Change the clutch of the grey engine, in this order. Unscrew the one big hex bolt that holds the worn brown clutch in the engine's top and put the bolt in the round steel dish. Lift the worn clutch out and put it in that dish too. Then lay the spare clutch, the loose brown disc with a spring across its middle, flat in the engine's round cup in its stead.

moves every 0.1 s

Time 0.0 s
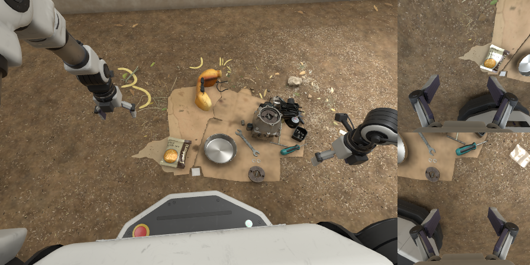C561 R607657311500600500600500509096e655564263 L429657353500600500600500508096e432533317

R500499499
R499499504502504500500 L500499500
R498500513505511501500
R495500521507517503500
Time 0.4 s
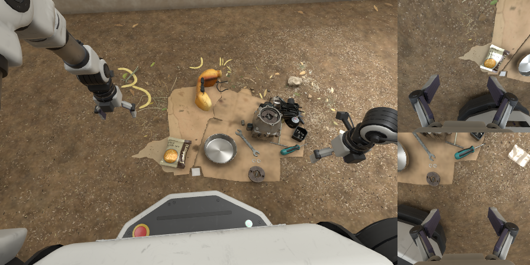C561 R606657314499600504600501500096e653559266 L429657354500600500600500509096e432533317

R492501524508519504500
R490502526507519505500
R489503527507519505500
R488504528507519506500
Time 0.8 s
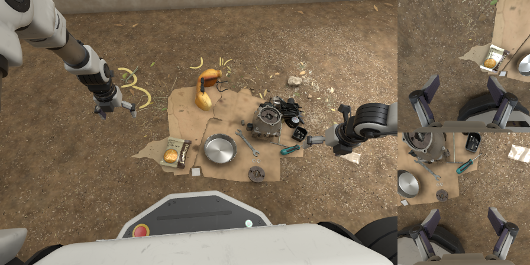C561 R602658324496599513597507476096e645546282 L429657354500600500600500509096e432533317

R487504529506520507460
R487504529505519507460
R488504530505519506460
R488505530505518506460
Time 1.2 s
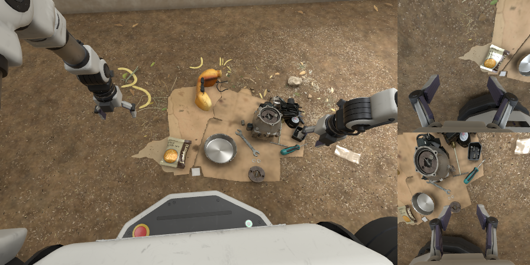C561 R598661335492598520587516453047e632539297 L429657353500600500600500509096e432533317

R488505529504517507461
R489504528503517507500
R490504528502516507500
R490504527501516506500
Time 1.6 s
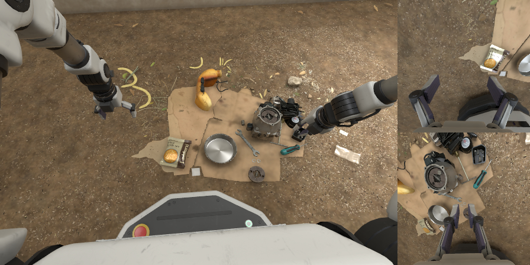C561 R593663345489596524573524436019e620538309 L429657353500600500600500509096e432533317

R491504527501515506500
R491504526500515506500
R492505525498515506500
R493505523497514506500
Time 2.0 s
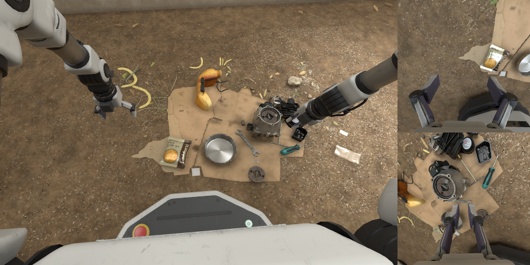C561 R590666355487596524557527423019e610539317 L429657353500600500600500508096e432532317

R495504520498511504500
R496503517498509504500
R497504517497510503500
R497507520494513502500
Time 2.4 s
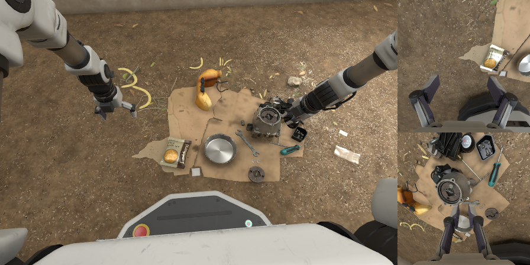C561 R588669362486596522545526415019e603542322 L429657353500600500600500509096e432533317

R497508524492515501500e474515516
R497511525490516499500
R497511525489517497500
R496510524489518496500
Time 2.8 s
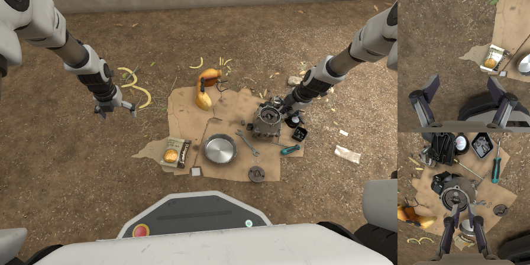C561 R587672371491599512526514405019e592547328 L429656353500600500600500508096e432532316

R494510522490518495500
R493509520490517494500
R493507517492514494500
R496504511495509496500
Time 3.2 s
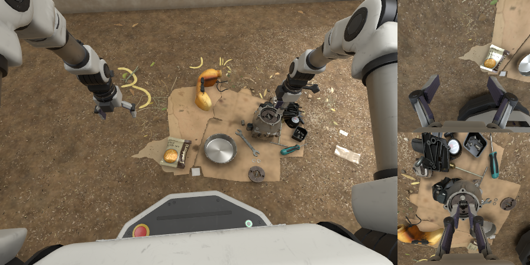C561 R584676378499600500507500400019e582556333 L429657353500600500600500508096e433532316

R498501504499504498500
hold
hold
hold
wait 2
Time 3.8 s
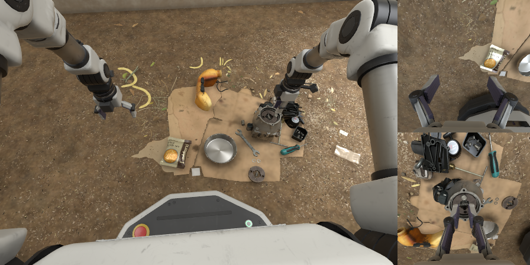C561 R584676379500600500505500400019e580558333 L429657353500600500600500508096e432532316

R500498499
hold
hold
hold
R499510499500498500500
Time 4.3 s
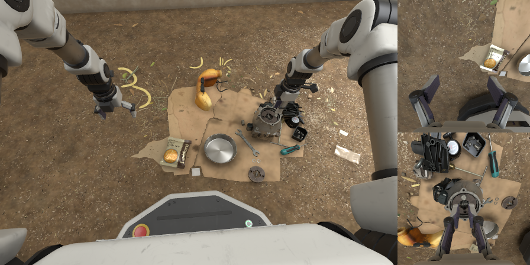C561 R584676379500600500505500400019e580557333 L429657353500600500600500508096e432532316

R499521499500497500500
R499527499500497500500
R499521500
R499511499
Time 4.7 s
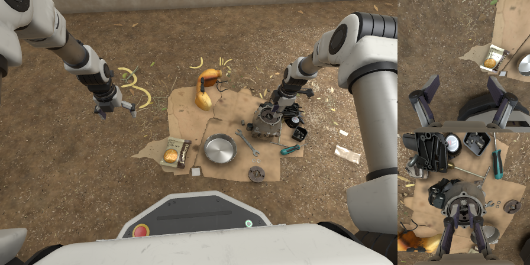C561 R584685379500600500508500400019e579565334 L429657353500600500600500508096e432532316

hold
R500500499
hold
R500499500
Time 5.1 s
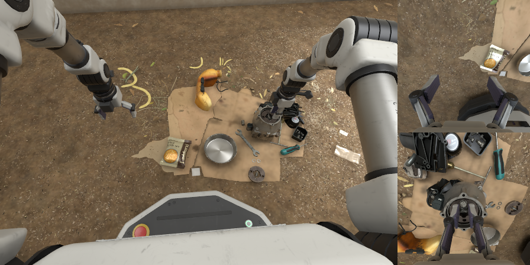C561 R584686378500600500508500400019e579566334 L429657353500600500600500508096e432532316

R500500500
R500502500
R500504499
R500503499
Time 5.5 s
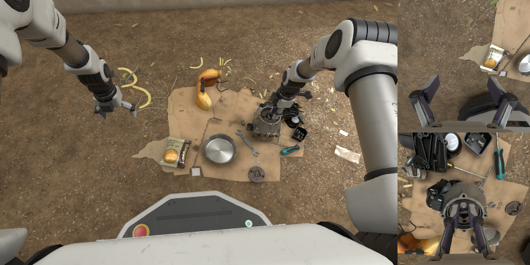C561 R584687378500600500508500400019e579567334 L429657353500600500600500508096e432532316

R500502501500513500500
R500500503500536500500
R500499504500544500500
R500499502500530500500
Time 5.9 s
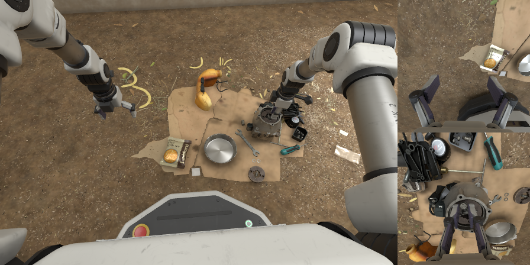C561 R584688379500600500474500403019e579569334 L429657353500600500600500509096e432532316

R500499499500498500491
R501499497500465500500
R501498496500443500500
R502499494500433500500
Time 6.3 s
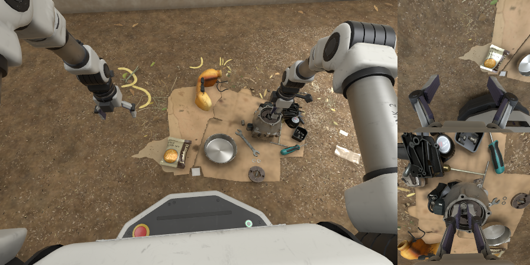C561 R584688379500600500502500400014e579568334 L429657353500600500600500509096e432532316

R502499495500444500500
R502499497500467500495
R500499499500502499510
R499499501500534499505
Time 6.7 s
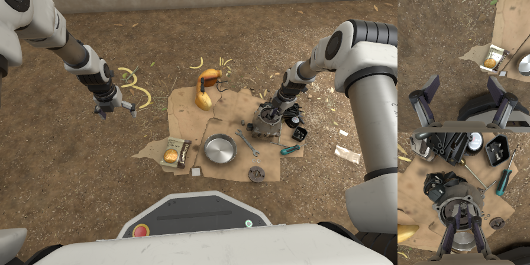C561 R584688378500600500546500411017e579568334 L429657353500600500600500508096e433532316

R498499503500556500500
R499499504500566500500
R500499504500555500500
R500499502500531500500
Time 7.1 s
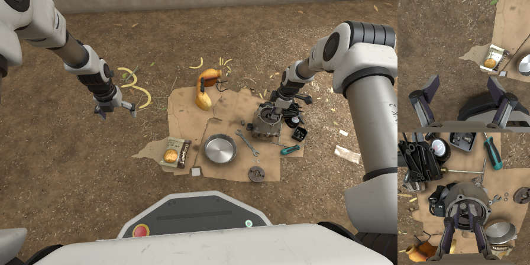C561 R584688379500600500474500403019e578569334 L429657353500600500600500509096e432532316

R500499500500498500491
R501498497500465500500
R501499495500442500500
R502499495500433500500
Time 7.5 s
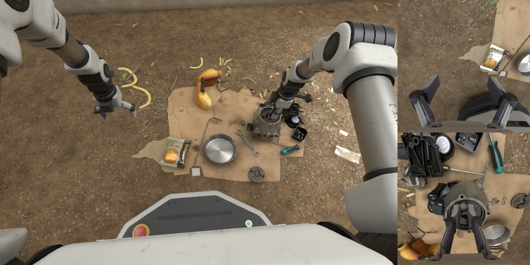C561 R584688379500600500502500400014e579568334 L429657353500600500600500509096e432532316

R502499496500444500495
R502499498500468500500
R500499500500501500510 L500500499
R499499502500534499504
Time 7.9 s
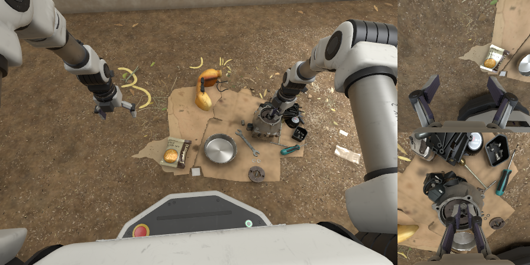C561 R584688378500600500547500412016e579568334 L429657353500600500600500508096e432532316

R499499503500557499500
R499499504500567499500
R500498504500555500500
R500499502500531500500 L500499500
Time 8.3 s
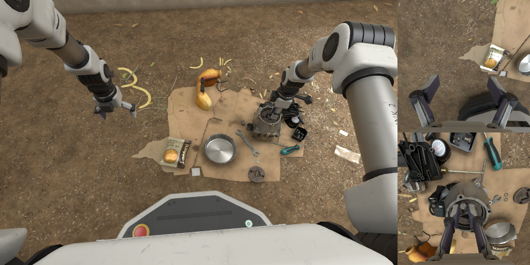C561 R584688379500600499474499403018e578569334 L429657353500600500600500509096e432532316

R500499499501498500492
R500499497501465500500
R501499495500442500500
R502499495500433500500
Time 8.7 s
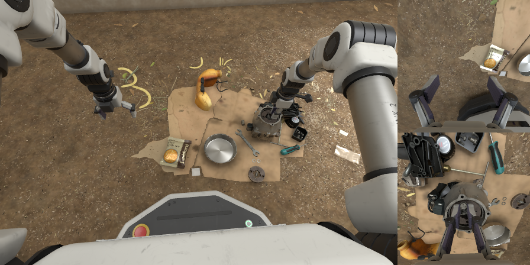C561 R584688379500600500503500400015e579568334 L429657353500600500600500509096e432532316

R502499496500445500494
R501499498500468500504
R500499500500502500510
R499499502500535500504
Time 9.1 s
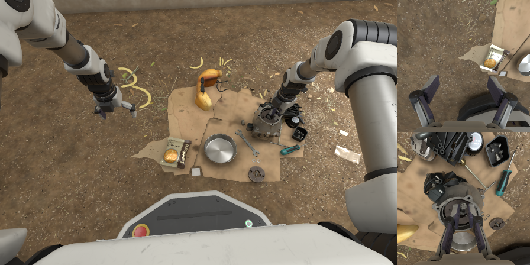C561 R584688378500600500547500412024e579568334 L429657353500600500600500508096e433533316

R499499502499558500500
R499499504500567500500
R500499504500554499500
R500499502500531499500
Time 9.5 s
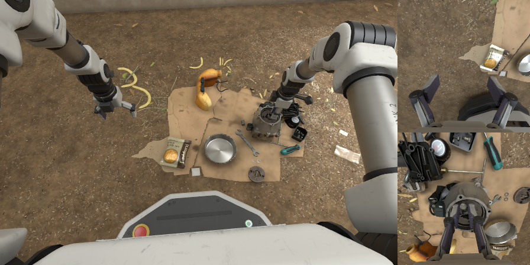C561 R584688379500600500474500404019e579569334 L429657353500600500600500508096e432532316

R500498500500498500491
R500498497500465500500
R501498495500442500500
R501498495500433500500
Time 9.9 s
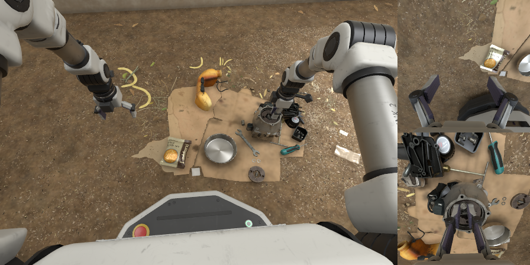C561 R584688379500600500503500400015e578568334 L429657353500600500600500509096e432532316

R502499496500445500494
R501499498500468500504
R500499500500502500510
R499499502500535500504
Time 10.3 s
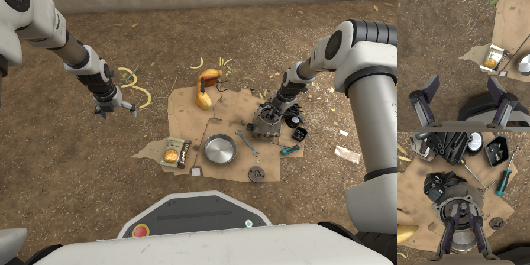C561 R584688378500600500547500412024e579568334 L429657353500600500600500508096e433533316

R499499502500557500500
R499498504500567500500
R500498504500556500500
R500499502500531500500
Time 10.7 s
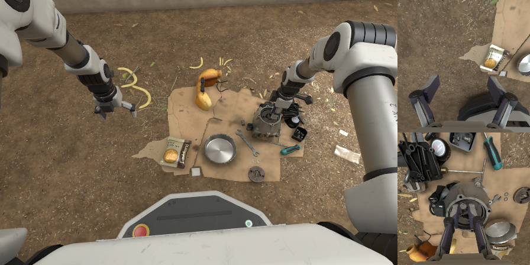C561 R584687379500600500473500404019e579568334 L429657353500600500600500508096e432533316

R500499499500497500491
R500499497500465500500
R501499495500443500500
R501499495500433500500
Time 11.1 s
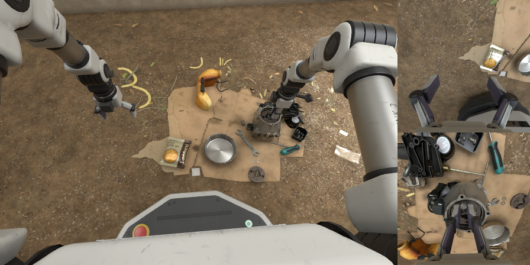C561 R584687379500600500503500400014e579568334 L429657353500600500600500509096e432532316

R501499496500445500496
R501499498500469500505
hold
hold
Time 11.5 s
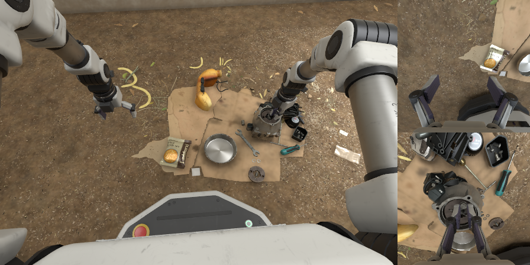C561 R584687378500600500550500414013e579567334 L429657353500600500600500508096e432533316

hold
R499499501500525500510
R498499503500549500505
R498499504500566499500
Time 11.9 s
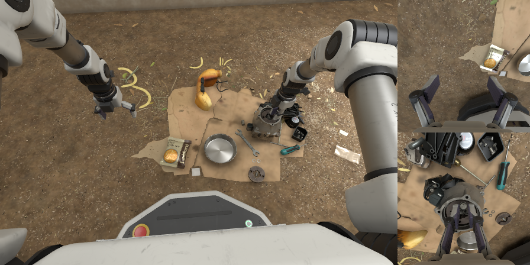C561 R584688378500600499524500403019e579568334 L429657353500600500600500508096e432533316

R499499505500564499500
R500499503500544500500
R501499501501517500491
R501499498501480500500
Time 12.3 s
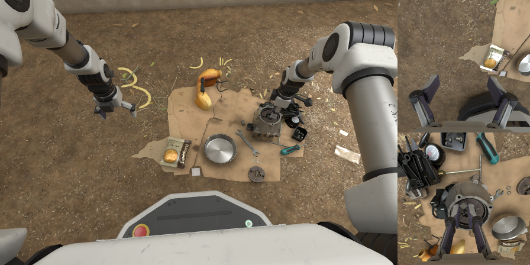C561 R584688380500600500466500406015e578569334 L429657353500600500600500508096e432532316

R501499496500452500500
R502499495500435500500
R502499495500435500495
R502499497500455500500
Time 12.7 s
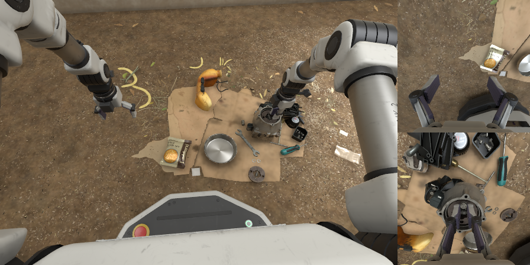C561 R584687378500600500533500406014e579568334 L429657353500600500600500508096e433533316

R501499498499483499510
R500499501500519499505
R498499502500547500500
R498499504500563500500
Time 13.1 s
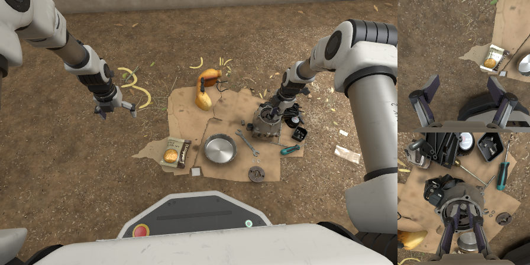C561 R584688378500600500525500403019e579568334 L429657353500600500600500508096e433533316

R499499504500564500500
R500499503500544500500
R500499500500516500491
R501498498500480500500
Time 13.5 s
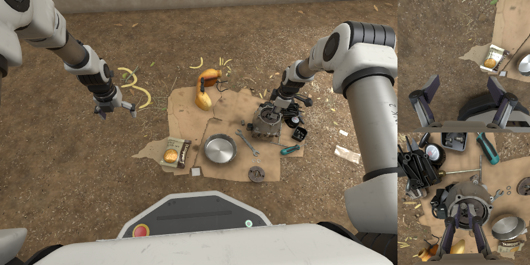C561 R584688380500600500466500406015e579569334 L429657353500600500600500509096e432532316

R501499496500453500500
R501499495500436500500
R502499495500436500495
R502499497500456500500
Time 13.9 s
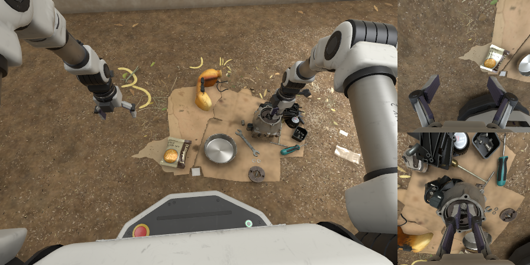C561 R584687378500600500533500406014e579568334 L429657353500600500600500509096e432532316

R501499499500483500510
R500499501500519499504
R499499503500547499500
R499499504500564500500
